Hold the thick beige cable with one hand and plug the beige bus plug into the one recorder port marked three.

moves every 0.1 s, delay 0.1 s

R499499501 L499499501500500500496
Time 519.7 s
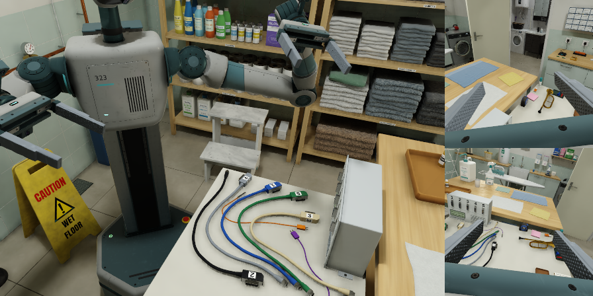C534 R431591387591528470470493405128e306628402 L563569438517522404405480478128e578629532

L499505500501499501500
L499513499504496502491
L499531496508492505500
L499549493513487508489
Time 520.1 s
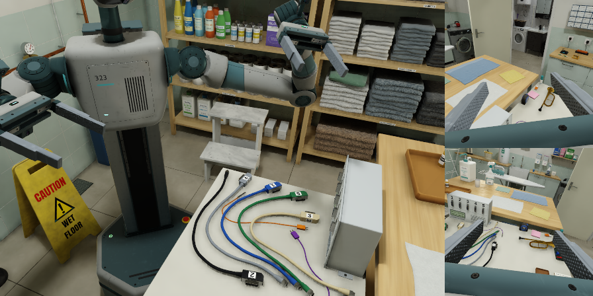C534 R432591387591528470470493405128e307628402 L564574438521526406406478473115e578629533

L499565491516483511500
L502571490518481512489e504475513
L503572491519481512500e506469511
L503569493518483511500
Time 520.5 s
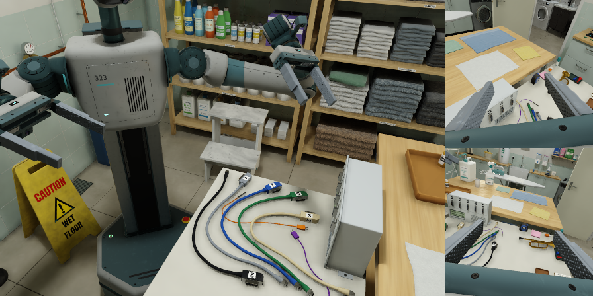C534 R431591387591528470470493405128e307628402 L564598434534549420418474449093e579623537

L502567497517484511492e505477498
L500571501516484511500e502498484
L500574503516484511495e501507479
L501577504516484511500e500509481
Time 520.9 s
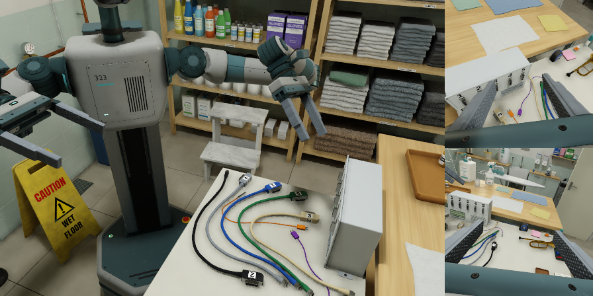C534 R431591387591528470470493405128e306628402 L565624433541568439434476429080e580618534

L505576505516484510494e499516482
L506576506516485510500e498517483
L506576507515485510494e496522483
L508575508515485510500
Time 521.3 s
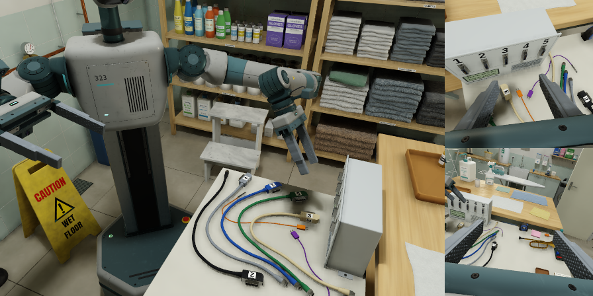C534 R431591387591528470470493405128e307628402 L567654434541584465454486413068e580623529

L507574508514486510494
L508572508514486509500
L506565507512488508500
L504550506510490506500
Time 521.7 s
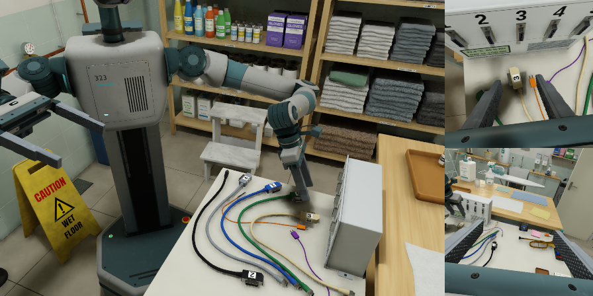C534 R431591387591528470470493405128e306628402 L570677436535592484468495405062e577633524

L503532504506494504500
L501516503503497501500
L500506502501499500497
L499500501500500500497
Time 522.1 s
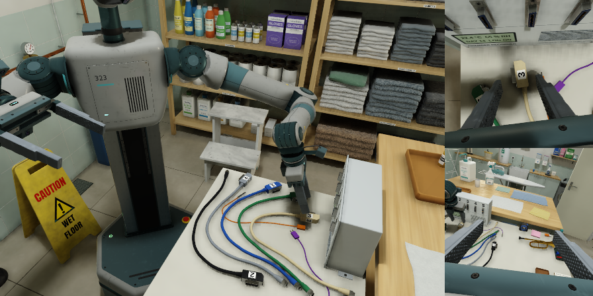C534 R431591387591528470470493405128e306628402 L571686437533594491474500404059e576637523

L499499501500500500500
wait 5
L499497501
hold
hold
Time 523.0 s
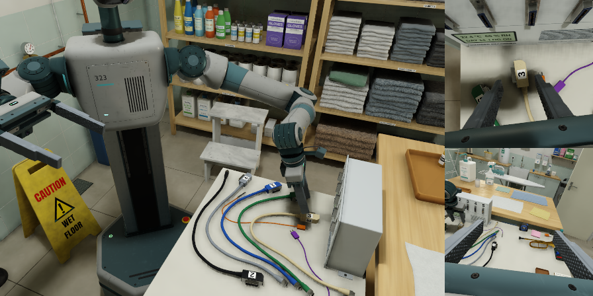C534 R431591387591528470470493405128e306628402 L571685437533594491474500404059e576637523

hold
L500502501
L502507500500500500496
L505515499500499500500
L507521498500499500496
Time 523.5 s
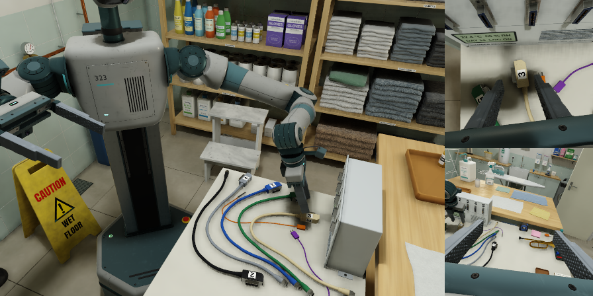C534 R431591387591528470470493405128e306628402 L572687437533594491474500404055e575638523

L509525497
L509525497
L507521498
L505514499
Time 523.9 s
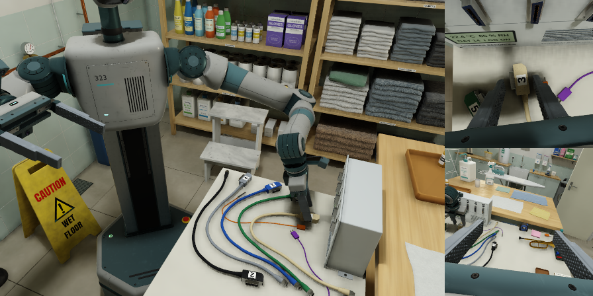C534 R431591387591528470470493405128e306628402 L575696436533594492474500403051e574641524

L502507499
hold
hold
L499499501500500500460
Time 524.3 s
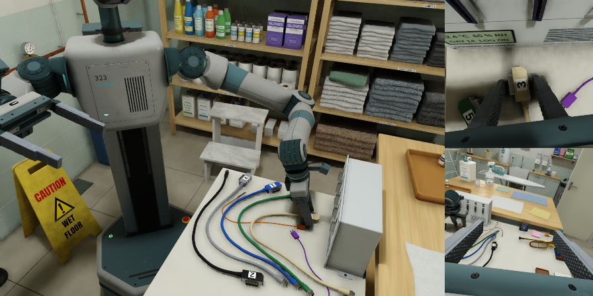C534 R431591387591528470470493405128e306628402 L576699435533594491474500403051e574641524

L499499501500500500460
L499499501500500500465
hold
hold
hold
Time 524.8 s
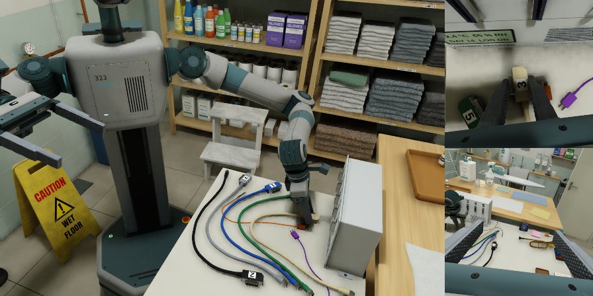C534 R431591387591528470470493405128e306628402 L576699436533594492474500403034e574641524

L500492501
R500499501 L500483501499499499500
R502499501500499500500 L501465501497499497500
R505499501500498500494 L503450503495499495500e506484503
R510499501500496500500 L505436504493499491500
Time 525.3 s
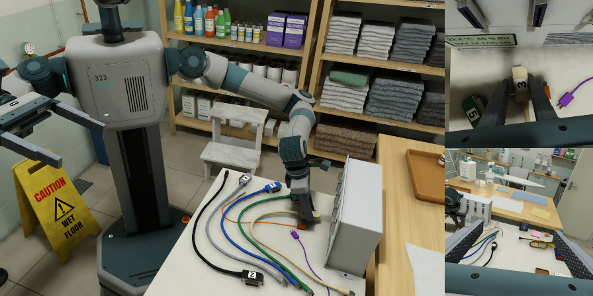C534 R432591387591528470471493405124e307628401 L576692436535593490475499403034e576637524

R515498501500495499494 L507428505490499487500
R519498500501494499500 L509422506488499484500
R522498500501493499494 L510419506486498483500
R525498500501492500500 L511418507486498482500
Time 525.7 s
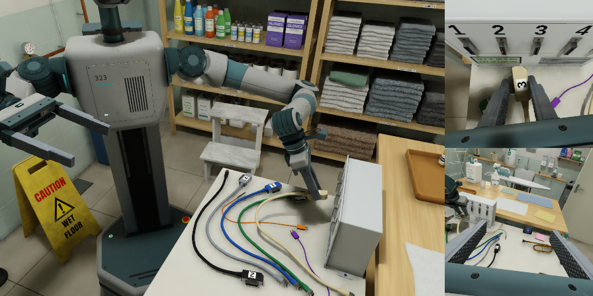C534 R439591386593528477478494403110e313629398 L579663437552583477475489404034e579627528

R527497500500491499492 L511417507485498482500
R529497500501490499500 L512417506485498481500
R530498500501490499493 L513416504485498481500
R531498500501490499500 L514418501485499481500
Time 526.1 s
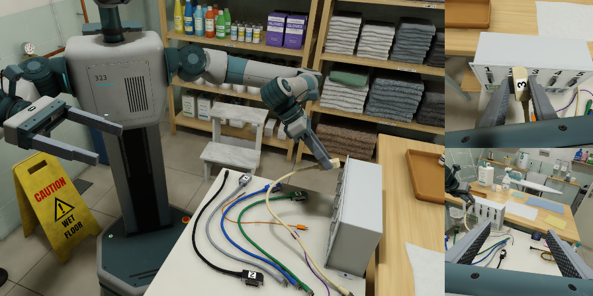C534 R449590386596527489490495401095e323630394 L584634439569564465474477406034e581618531

R532498500500489499493 L514420497485500482500
R534497500501489499500 L510426488485504483500
R535497500501488500494 L503433479484509483500
R537497499501488500500 L493445466484517484500
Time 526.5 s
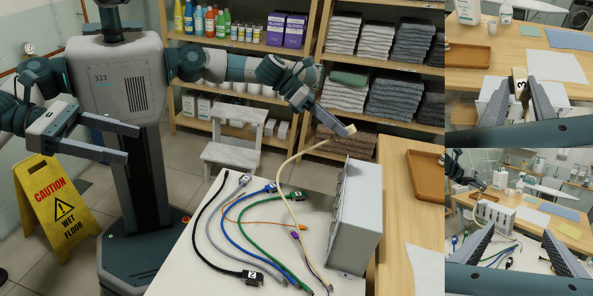C534 R460590385596526501502496400082e336630390 L588611437578545455467469411034e581613530

R538497499501487499493 L483455457484523485500
R540497500501487499500 L473464453485528485500
R542497500501486499493 L464469453485531485500
R543497500501486499500 L454473456485533486500
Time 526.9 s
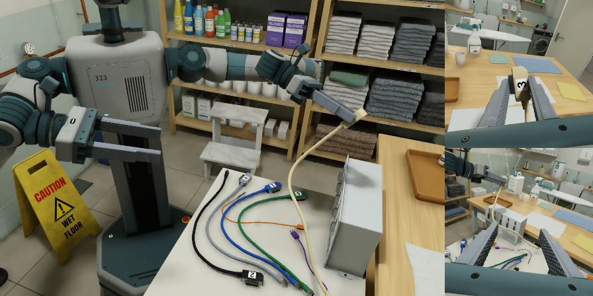C534 R474589385595526517518497402068e352629388 L583596422568520430439463430034e581609537

R544496499501486499493 L446476460485533486500
R543497499501486499500 L438479465486533486500
R543497499501486499494 L432480469486534486500
R541497499501486499500 L429480473487534486500
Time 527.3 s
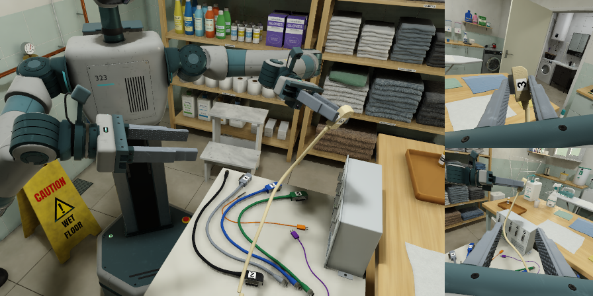C534 R490588384591525534536498407055e372625387 L564587408538496408413466465034e581606542

R540497499501487499495 L429480475487533486500
R536497499501488499500 L433480474487532487500
R532497499501490499500 L439480473487531487500
R526498500501491500500 L448480473488528488500
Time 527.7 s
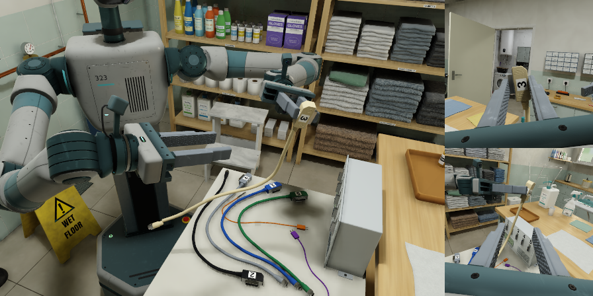C534 R505588383584523550551499414050e391618389 L541580399499478403402480506034e581614536

R521497500500493500496 L456482474489524490500
R516498500500494500500 L463484477491520492500
R513498500500496500500 L469486480493517493500
R509498501500497500500 L477489486495513494500
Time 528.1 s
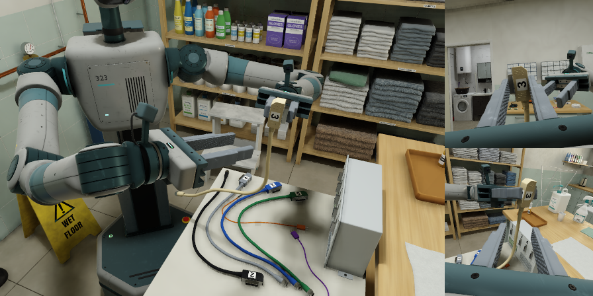C534 R513587382579522558559500419046e402610392 L527574390469468411406494535034e580622522

R506498502500498500500 L484493491497509496500
L491496496498505498500
hold
hold
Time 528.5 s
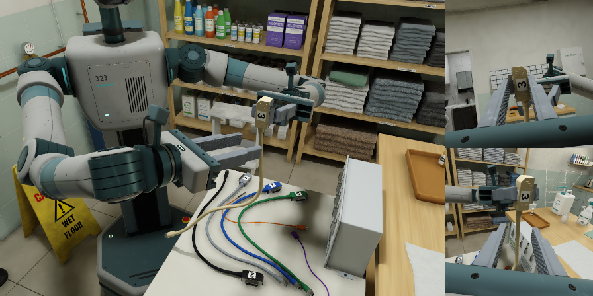C534 R515587382577522560561500421046e404607393 L522572386458466416410501545034e580623518

hold
hold
hold
R497499502
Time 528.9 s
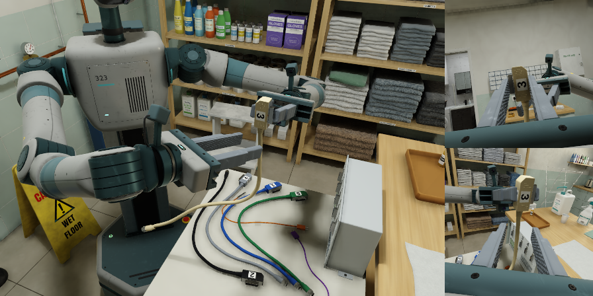C534 R515587382577522560561500421046e404607393 L522572386458466416411501545034e580623517

R496498502
hold
hold
hold
